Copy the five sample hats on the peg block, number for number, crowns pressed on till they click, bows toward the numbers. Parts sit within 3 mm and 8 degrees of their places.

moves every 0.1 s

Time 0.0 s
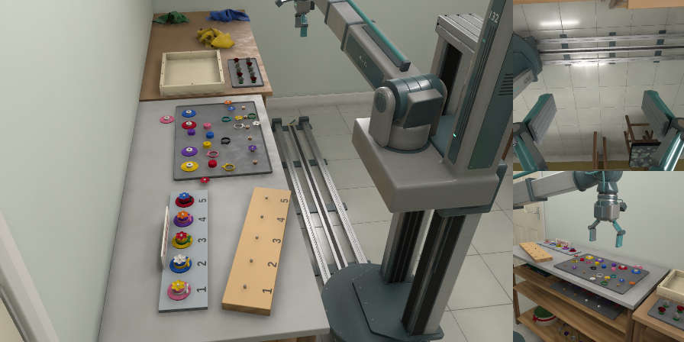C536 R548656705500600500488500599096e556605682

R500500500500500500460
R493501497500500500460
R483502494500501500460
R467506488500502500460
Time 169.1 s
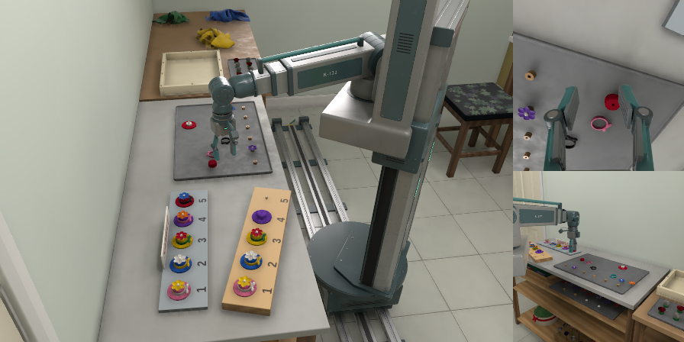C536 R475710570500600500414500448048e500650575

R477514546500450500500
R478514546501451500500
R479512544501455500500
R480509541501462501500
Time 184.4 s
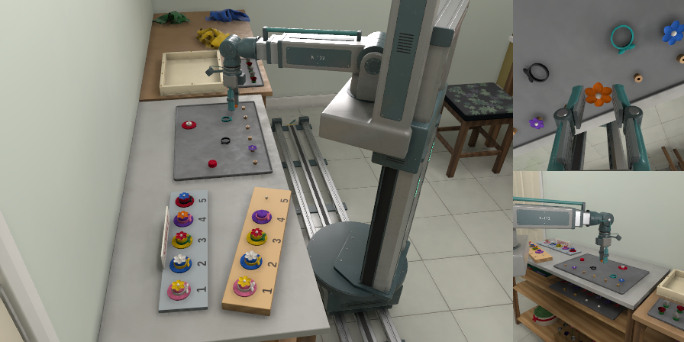C536 R481704641500600500532500595033e505646636

R513500431499505500500
R508500431499505500500
R502500431499505500500
R498500431499505500500
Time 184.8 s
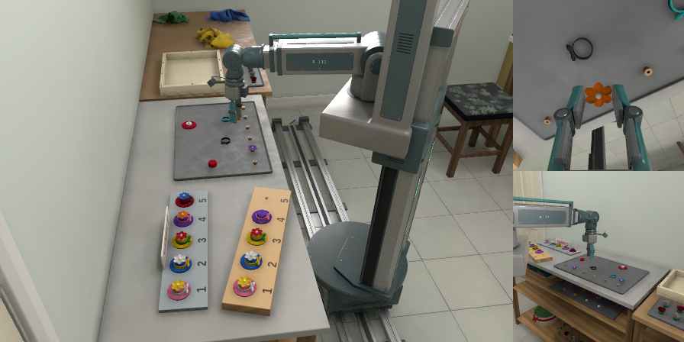C536 R484704617500600500538500593033e509646617

R498500430499506500500
R500500430499506500500
R503501430499506500500
R507501430499505500500
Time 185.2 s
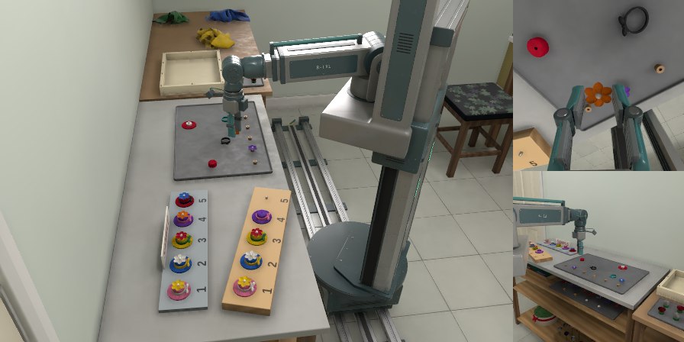C536 R484704593500600501544500590033e509646597

R510500430499505500500
R514500431499505500500
R517500432499505500500
R521500433499505500500
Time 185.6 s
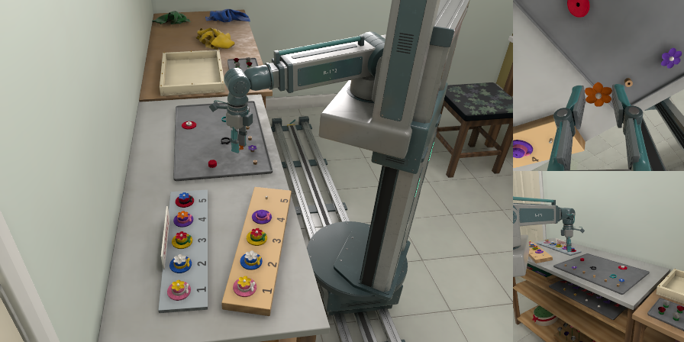C536 R489704569500600501549500587033e512646579

R524500434499505500500
R527500435499506499500
R528501436499506499500
R524501434499505499500
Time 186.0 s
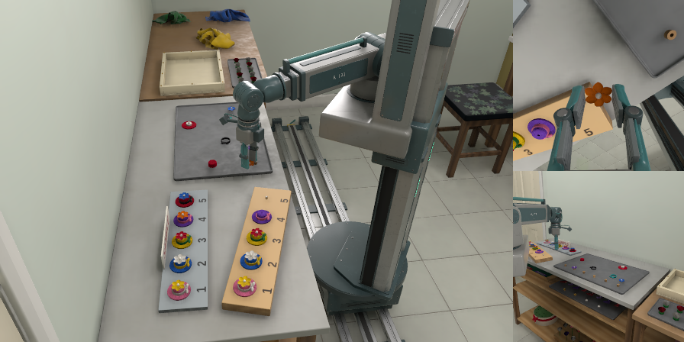C536 R498704547500600501555500583033e519646561

R518500432499505500500
R514500431499505500500
R512500431499506500500
R512500434499505499500
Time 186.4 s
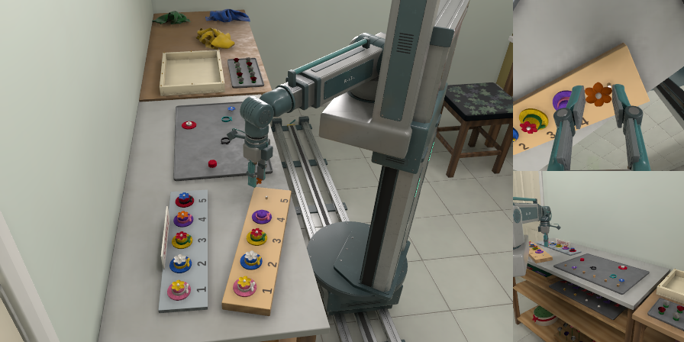C536 R503704523499600500560500580033e522646541

R511500438499504499500
R509500448499503499500
R506500460500502500500
R503500477
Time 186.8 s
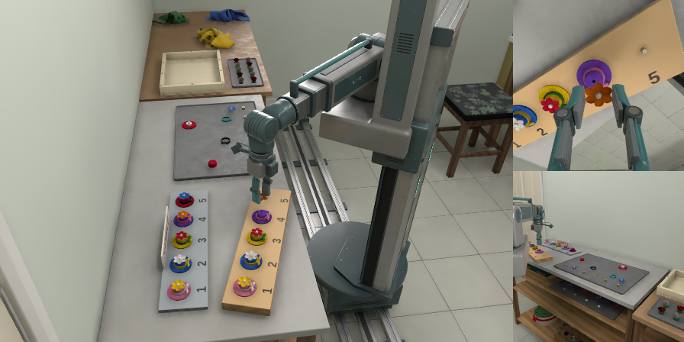C536 R506704506500600500563500578033e523646525

R502500489
hold
R500500500
hold
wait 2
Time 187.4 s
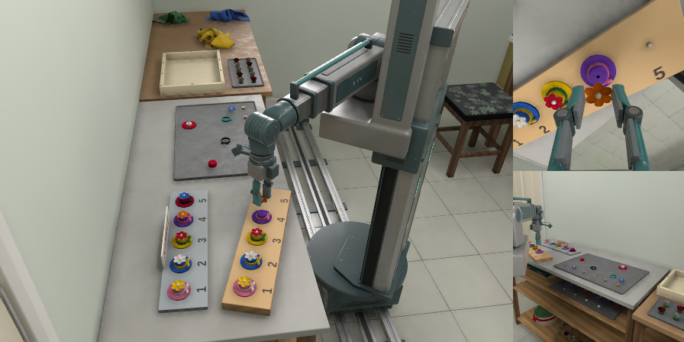C536 R506704504500600500563500578033e523646522

R499510500
R499520500
R499525500
R500522500
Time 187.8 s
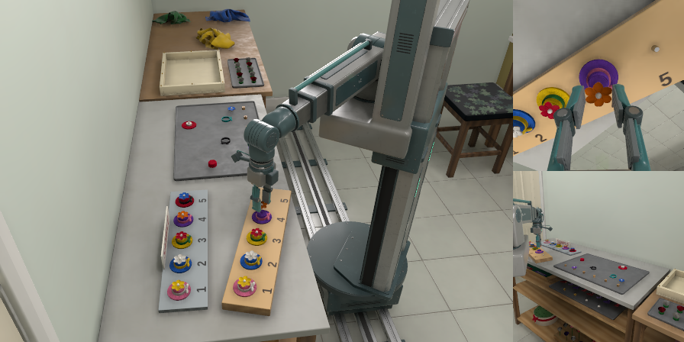C536 R506710504500600500563500578033e523650522

R500516500
R500512501
R500508500
R500507500
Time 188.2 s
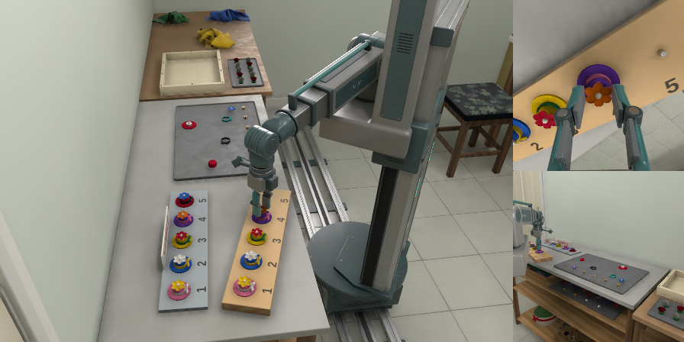C536 R506714504500600500563500578033e523654522

R500506500
R500505500
hold
hold
R500501500500500500510
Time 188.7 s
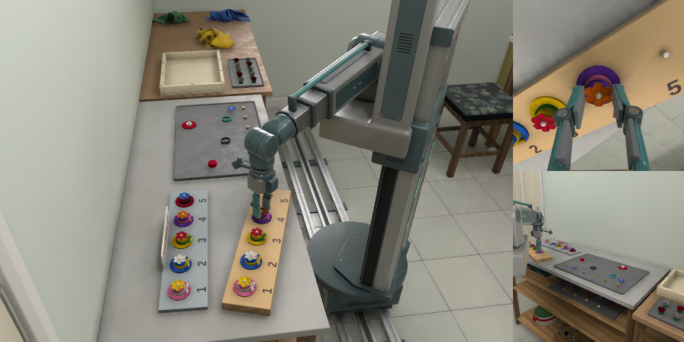C536 R506716504500600500563500578033e523655522

hold
hold
R500501500
hold
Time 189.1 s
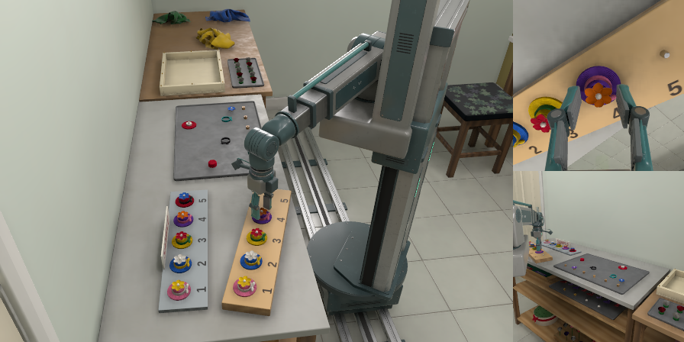C536 R506716504500600500563500578043e523656522

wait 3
R500489500
R499480503
R492476516
R484481533500500500492
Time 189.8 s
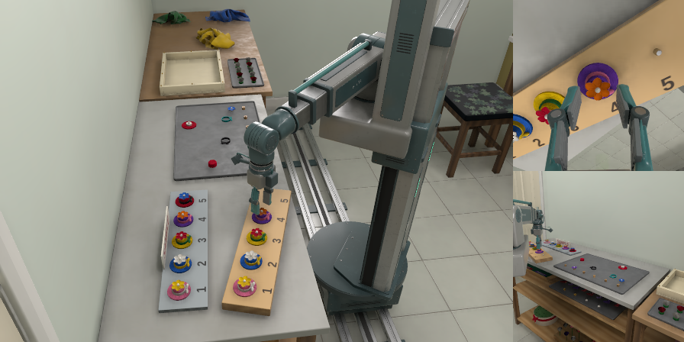C536 R505711506500600500563500578043e522651523

R475488548
R471494557
R469497561500499500500
R468499563
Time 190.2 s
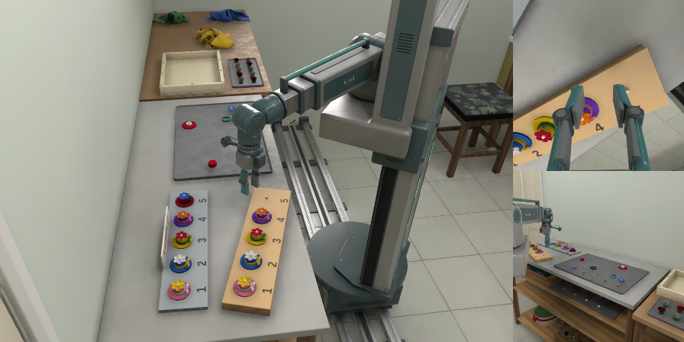C536 R496708524500600500563500578035e516649539

R468499563
R468500562
R468500562501499501500
R468500563
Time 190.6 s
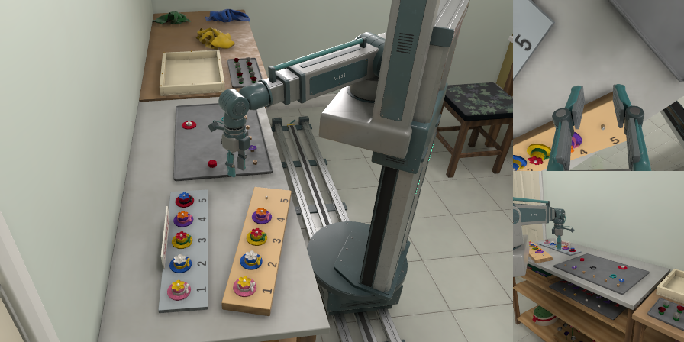C536 R485707546500600499562500578035e507648557

R468500563
R468500563500499500500
R468500562
R467500562501499500500
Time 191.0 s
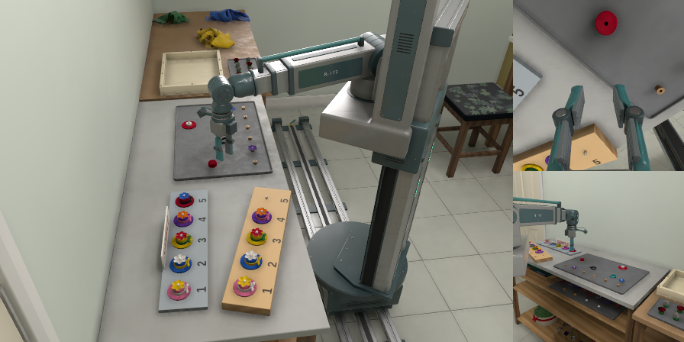C536 R475707568500600499561501579035e498648575

R468500562501499501500
R468500563
R468500563501499500500
R467500563501499500500
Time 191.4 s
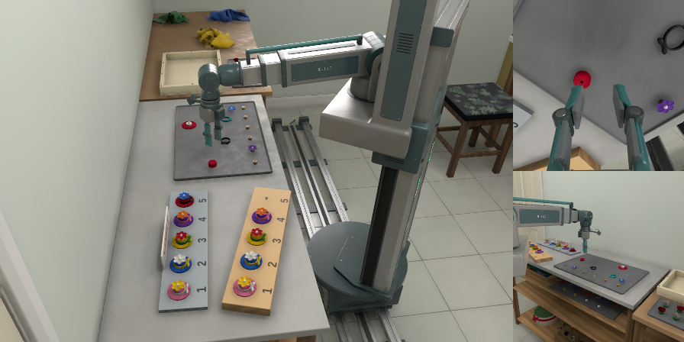C536 R464707590500600499561501580035e489649593

R467501562
R468501562501499500500
R468504562
R468508562501499500500
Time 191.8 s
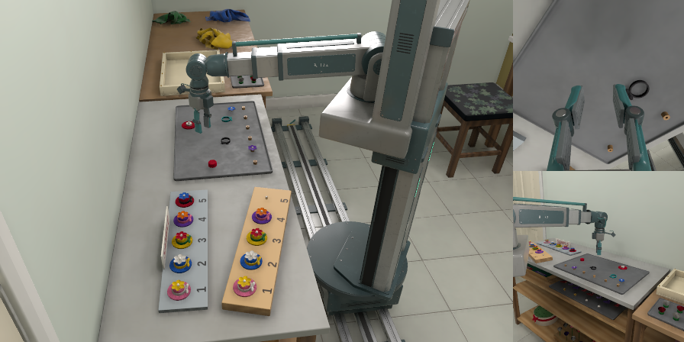C536 R453708612501600499559500580035e477649611

R468512562501499501500
R469514561
R471514558
R473512553500499500500
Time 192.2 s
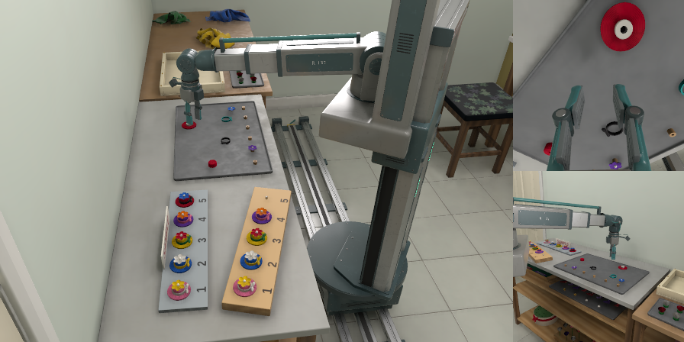C536 R442712633500600500559500581035e467653629

R477509544
R482505535
R490502521
hold
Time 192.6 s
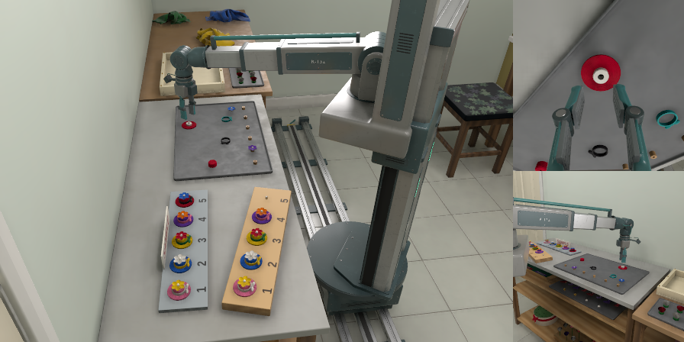C536 R436715646500600499558501581035e460655641

hold
hold
R500510500
R500520501
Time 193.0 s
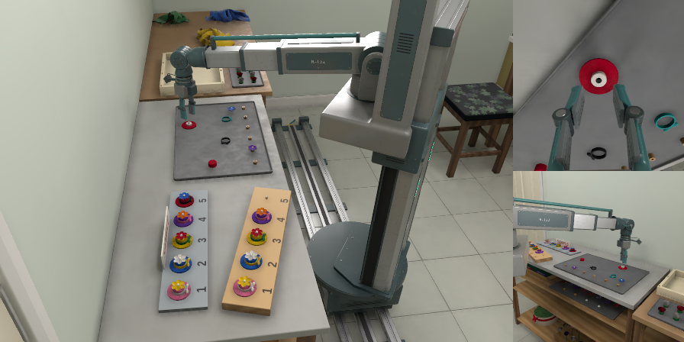C536 R436716647500600500558500581035e460655641

R500525501
R499523501
R500517500
R500511500
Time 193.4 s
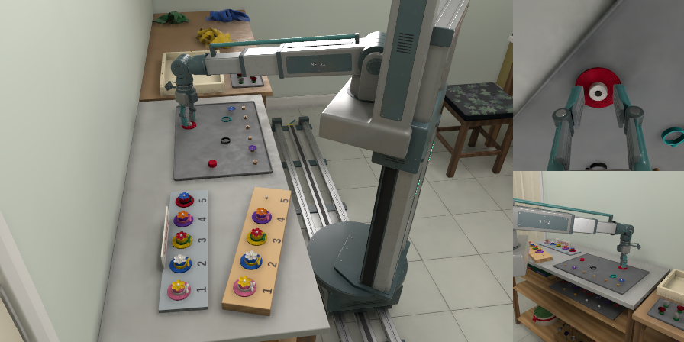C536 R436724647500600500558500581035e459662641

hold
hold
hold
R500500500500500500465
hold
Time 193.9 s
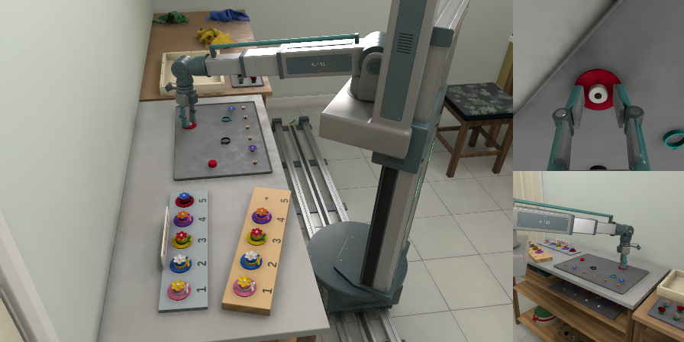C536 R436724647500600500558500581033e459664641

hold
hold
hold
hold
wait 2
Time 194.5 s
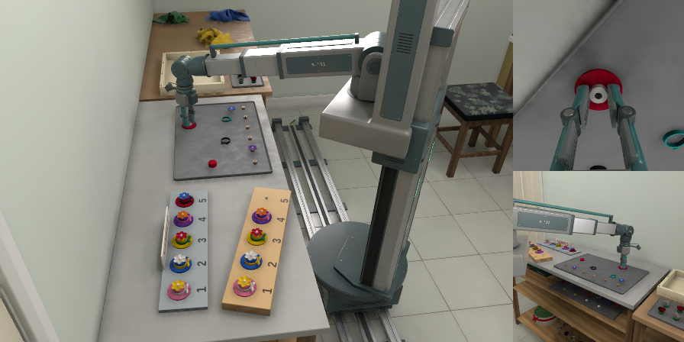C536 R436724647500600500558500581022e459664641

R500489500
R501478498
R504465493500499500500
R509459484500497500500
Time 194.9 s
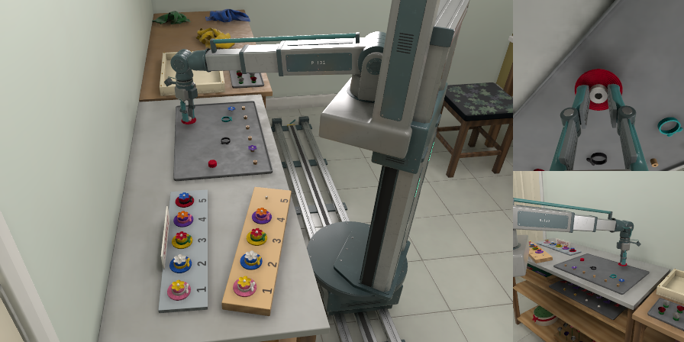C536 R436716646500600500558500582022e460658640

R518459471500496500500
R526465459500495500500
R532476449500494500500
R534485445500494500500
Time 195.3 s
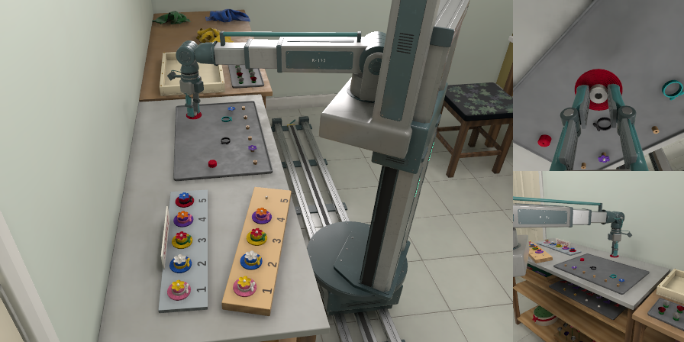C536 R445705632500600500552500585022e468647629

R535493443500494500500
R536497442500494500500
R536500442499493500500
R536500442499493500500
